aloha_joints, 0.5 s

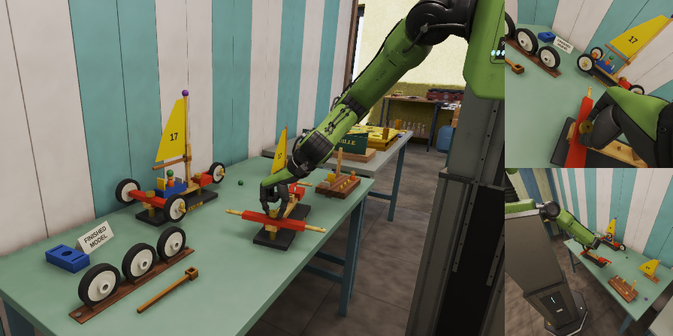R joints -30 42 115 -84 98, 278 -430 99, -1 1 -100, 24 -97 -2, 12, tips 15 27 125, 15 63 126, 7 45 69, -10 42 62. Torso joints 799. Base. Camera 915 113 493, -68 -67 -31, -71 70 3
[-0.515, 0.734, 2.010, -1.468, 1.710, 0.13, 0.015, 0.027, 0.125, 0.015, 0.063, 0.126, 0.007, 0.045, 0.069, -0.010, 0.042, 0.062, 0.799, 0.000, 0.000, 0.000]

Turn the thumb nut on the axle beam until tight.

[-0.513, 0.732, 2.011, -1.470, 1.708, 0.13, 0.001, 0.028, 0.124, 0.029, 0.063, 0.126, 0.007, 0.045, 0.068, -0.010, 0.042, 0.061, 0.799, 0.000, 0.000, 0.000]
